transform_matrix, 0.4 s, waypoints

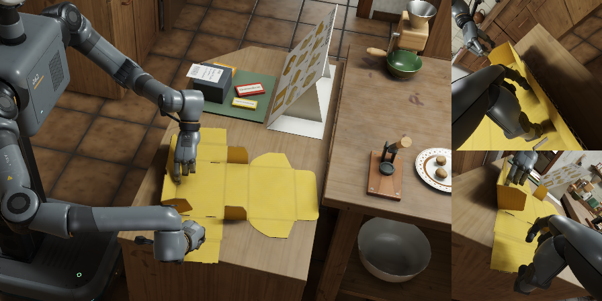R 616 -297 839, 3 11 -99, 21 97 12, 27, tips 17 16 107, 27 76 109, 6 44 75, -13 40 67. L 529 -8 818, 8 0 -100, -8 100 -1, 46, tips 17 -4 122, 27 -89 123, 6 -44 75, -13 -40 67. Base. Camera 861 -1195 2179, -12 69 -72, 98 21 4
right matrix: -0.978 0.207 0.026 0.616 0.209 0.971 0.113 -0.297 -0.002 0.116 -0.993 0.839; gripper: 0.027; thumb: 0.017 0.016 0.107; index: 0.027 0.076 0.109; middle: 0.006 0.044 0.075; ring: -0.013 0.040 0.067
left matrix: -0.993 -0.085 0.081 0.529 -0.085 0.996 -0.003 -0.008 -0.081 -0.010 -0.997 0.818; gripper: 0.046; thumb: 0.017 -0.004 0.122; index: 0.027 -0.089 0.123; middle: 0.006 -0.044 0.075; ring: -0.013 -0.040 0.067
base: 0.000 0.000 0.000

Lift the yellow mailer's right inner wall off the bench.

right matrix: -0.996 0.086 0.020 0.617 0.088 0.989 0.123 -0.304 -0.009 0.124 -0.992 0.820; thumb: 0.017 0.015 0.108; ring: -0.013 0.040 0.066
left matrix: -0.993 -0.089 0.075 0.529 -0.090 0.996 -0.013 -0.007 -0.073 -0.019 -0.997 0.809; gripper: 0.030; thumb: 0.021 -0.008 0.123; index: 0.028 -0.089 0.124
